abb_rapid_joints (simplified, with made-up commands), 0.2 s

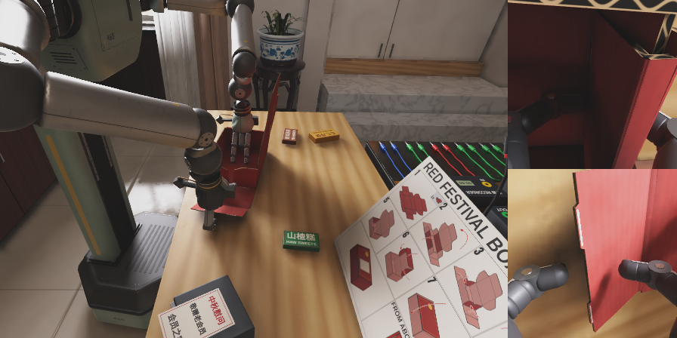R joints 82 60 -111 107 -53 -2 47, 453 -264 25, 2 26 -97, 5 96 26, 40, tips 0 -29 128, 23 101 130, 0 29 130, -23 98 133. L joints 86 21 -117 101 -68 -14 78, 465 117 11, 7 10 -99, 4 99 10, 5, tips 0 13 127, 23 -103 129, 0 -9 128, -23 -100 131. Torso joints 733. Base. Camera 618 -818 586, -10 81 -58, 99 15 3
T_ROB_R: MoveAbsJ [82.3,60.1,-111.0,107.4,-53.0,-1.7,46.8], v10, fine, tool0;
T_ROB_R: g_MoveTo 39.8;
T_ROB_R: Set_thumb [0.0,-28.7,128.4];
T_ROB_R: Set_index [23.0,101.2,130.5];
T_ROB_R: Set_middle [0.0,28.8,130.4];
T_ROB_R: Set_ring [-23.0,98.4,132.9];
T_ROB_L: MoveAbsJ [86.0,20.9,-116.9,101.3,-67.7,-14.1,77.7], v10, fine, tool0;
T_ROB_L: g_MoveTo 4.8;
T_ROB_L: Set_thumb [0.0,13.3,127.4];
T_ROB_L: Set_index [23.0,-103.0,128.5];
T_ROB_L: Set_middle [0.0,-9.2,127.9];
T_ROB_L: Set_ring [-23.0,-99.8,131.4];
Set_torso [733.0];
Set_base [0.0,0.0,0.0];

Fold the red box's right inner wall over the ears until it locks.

T_ROB_R: MoveAbsJ [80.4,57.1,-111.1,106.0,-52.3,-3.7,48.0], v150, fine, tool0;
T_ROB_R: g_MoveTo 41.2;
T_ROB_R: Set_thumb [0.0,-30.4,128.7];
T_ROB_R: Set_index [23.0,102.8,129.0];
T_ROB_R: Set_middle [0.0,29.7,130.6];
T_ROB_R: Set_ring [-23.0,102.0,129.2];
T_ROB_L: MoveAbsJ [85.1,18.1,-118.1,98.8,-69.2,-14.4,78.9], v60, fine, tool0;
T_ROB_L: g_MoveTo 0.0;
T_ROB_L: Set_thumb [0.0,1.5,122.0];
T_ROB_L: Set_index [23.0,-97.5,133.3];
T_ROB_L: Set_middle [0.0,7.5,118.8];
T_ROB_L: Set_ring [-23.0,-92.5,137.1];
Set_torso [732.2];
Set_base [-0.1,0.2,0.0];
